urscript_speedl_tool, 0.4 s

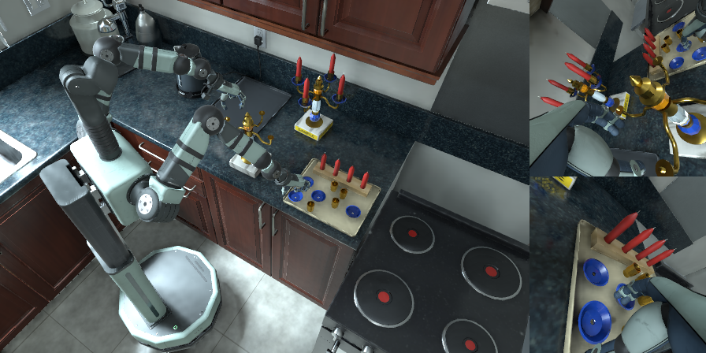R 97 1155 844, 0 100 0, 96 0 28, 72, tips 13 -2 105, 20 81 105, 5 84 105, -9 34 55. L -135 946 1094, 1 100 1, -98 1 -19, 45, tips 13 -11 104, 20 -68 105, 5 -68 105, -8 -34 56. Base. Camera 1212, -1 78 62, 100 1 0

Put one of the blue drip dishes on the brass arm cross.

speedl(in_tool([0.000, 0.016, 0.070, 0.00, 0.00, 0.00]), a=5) # right
rq_move(43) # right
set_thumb([0.000, 0.006, 0.002]) # right
set_index([0.000, 0.001, 0.000]) # right
set_middle([0.000, -0.005, 0.000]) # right
set_ring([0.000, 0.000, 0.000]) # right
speedl(in_tool([0.000, 0.000, 0.000, 0.00, 0.00, 0.00]), a=5) # left
rq_move(113) # left
set_thumb([0.000, 0.000, 0.000]) # left
set_index([0.000, 0.000, 0.000]) # left
set_middle([0.000, 0.000, 0.000]) # left
set_ring([0.000, 0.000, 0.000]) # left
set_base([0.000, 0.000, 0.000])
